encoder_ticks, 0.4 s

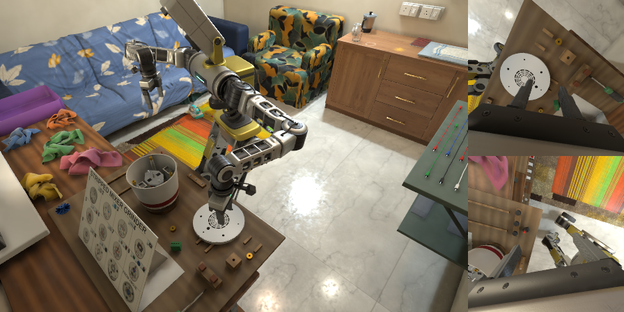R joints 98 40 -74 129 -72 103 -44, 300 -121 289, 0 0 -100, -71 -70 0, 102. L joints 109 98 -104 95 -92 95 -56, 315 552 195, 0 -1 -100, 81 59 0, 51. Torso joints 397. Base. Camera 546 1040 927, -37 -65 -67, -86 52 -3
3162,2508,1207,3512,1232,3215,1551,102,3289,3166,866,3133,1002,3131,1406,51,397,0,0,2048

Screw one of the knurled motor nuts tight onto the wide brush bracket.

3160,2508,1206,3513,1229,3213,1551,102,3236,3185,754,3011,1008,2957,1497,47,398,0,0,2048
